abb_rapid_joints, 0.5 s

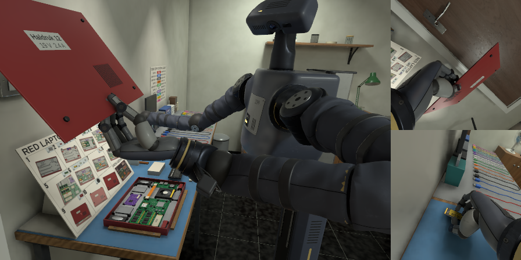R joints 37 38 3 46 -12 -72 99, 548 -707 19, 31 -15 -94, -39 -92 1, 9, tips 18 29 107, 18 62 109, 7 44 65, -10 42 58, -22 41 52. L joints 47 90 -67 139 -55 -55 -61, 482 321 444, 49 -14 86, -87 3 50, 0, tips 15 -41 124, 22 -53 125, 4 -51 125, -11 -48 117, -28 -53 108. Torso joints 707. Base. Camera 384 724 522, -11 -95 -29, -99 10 4
T_ROB_R: MoveAbsJ [37.3,37.5,3.1,45.7,-11.6,-72.0,98.8], vmax, fine, tool0;
T_ROB_R: g_MoveTo 8.8;
T_ROB_R: Set_thumb [18.0,28.9,106.6];
T_ROB_R: Set_index [18.1,61.5,108.6];
T_ROB_R: Set_middle [6.6,43.8,65.1];
T_ROB_R: Set_ring [-9.8,41.5,57.7];
T_ROB_R: Set_little [-21.7,41.0,52.3];
T_ROB_L: MoveAbsJ [47.5,90.5,-66.7,139.1,-54.6,-54.7,-60.5], vmax, fine, tool0;
T_ROB_L: g_MoveTo 0.0;
T_ROB_L: Set_thumb [15.2,-40.9,123.8];
T_ROB_L: Set_index [21.6,-53.0,124.6];
T_ROB_L: Set_middle [3.5,-50.5,124.9];
T_ROB_L: Set_ring [-11.4,-48.0,117.4];
T_ROB_L: Set_little [-27.5,-53.2,108.2];
Set_torso [707.1];
Set_base [0.0,0.0,0.0];

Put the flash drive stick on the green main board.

T_ROB_R: MoveAbsJ [36.0,31.1,4.8,54.6,-20.2,-99.4,123.2], vmax, fine, tool0;
T_ROB_R: g_MoveTo 0.0;
T_ROB_R: Set_thumb [17.8,32.4,104.9];
T_ROB_R: Set_index [19.2,56.4,106.1];
T_ROB_R: Set_middle [6.6,44.4,64.6];
T_ROB_R: Set_ring [-9.8,42.1,57.3];
T_ROB_R: Set_little [-20.9,40.8,52.4];
T_ROB_L: MoveAbsJ [47.4,90.3,-66.8,139.1,-54.9,-54.8,-60.4], vmax, fine, tool0;
T_ROB_L: Set_thumb [18.3,-80.9,98.8];
T_ROB_L: Set_index [19.1,-31.5,113.7];
T_ROB_L: Set_middle [5.5,-35.5,115.9];
T_ROB_L: Set_ring [-11.6,-45.1,115.8];
Set_torso [707.9];
Set_base [0.2,0.0,0.0];
